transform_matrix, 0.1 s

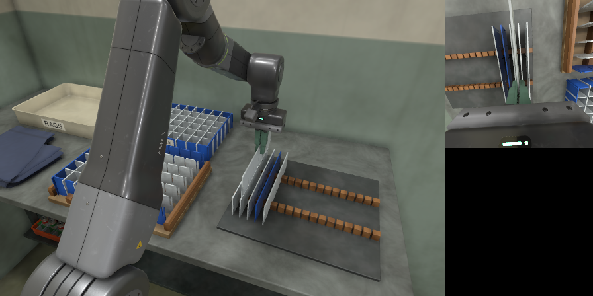R 607 -99 159, 0 0 -100, 4 100 0, 2. Base. Camera -76 -238 630, 78 29 -56, 35 -94 0
matrix: -0.999 0.043 0.001 0.607 0.043 0.999 -0.002 -0.099 -0.001 -0.002 -1.000 0.159; gripper: 0.002
base: 0.000 0.000 0.000

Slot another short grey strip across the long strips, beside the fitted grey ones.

matrix: -0.999 0.038 0.000 0.596 0.038 0.999 0.001 -0.049 0.000 0.001 -1.000 0.159; gripper: 0.000
